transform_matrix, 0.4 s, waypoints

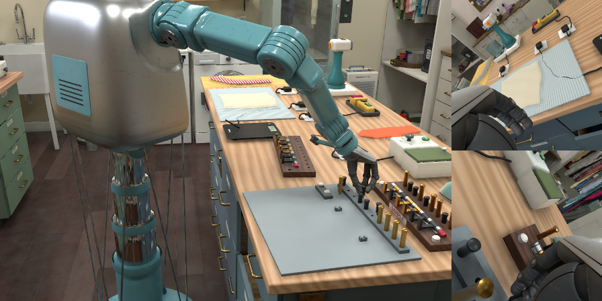R 325 -648 45, -9 -19 -98, 90 -44 0, 3, tips 15 38 124, 24 55 125, 7 57 125. L 481 320 223, 0 0 -100, -97 26 0, 60, tips 15 -9 125, 21 -84 126, 4 -85 125. Base. Camera -800 -1141 632, 69 62 -37, 67 -74 0
right matrix: 0.428 0.899 -0.092 0.325 0.880 -0.438 -0.187 -0.648 -0.208 -0.001 -0.978 0.045; gripper: 0.003; thumb: 0.015 0.038 0.124; index: 0.024 0.055 0.125; middle: 0.007 0.057 0.125
left matrix: -0.261 -0.965 0.001 0.481 -0.965 0.261 0.000 0.320 0.000 -0.001 -1.000 0.223; gripper: 0.060; thumb: 0.015 -0.009 0.125; index: 0.021 -0.084 0.126; middle: 0.004 -0.085 0.125
base: 0.000 0.000 0.000

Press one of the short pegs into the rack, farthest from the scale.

right matrix: 0.430 0.899 -0.089 0.330 0.880 -0.439 -0.181 -0.635 -0.202 0.000 -0.979 0.084; gripper: 0.000; thumb: 0.016 0.047 0.121; index: 0.022 0.050 0.123; middle: 0.006 0.051 0.123
left matrix: -0.264 -0.964 0.002 0.481 -0.964 0.265 0.002 0.320 -0.003 -0.001 -1.000 0.223
